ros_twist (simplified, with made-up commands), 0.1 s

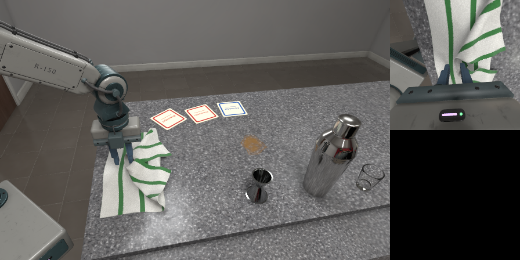R 207 407 33, 1 1 -100, 72 69 1, 25. Camera 618 110 518, -41 66 -63, 83 55 3

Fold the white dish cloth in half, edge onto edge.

twist: {linear: {x: 0.007, y: 0.003, z: 0.055}, angular: {x: 0.00, y: 0.00, z: 0.00}}
gripper: {position: 0.025}
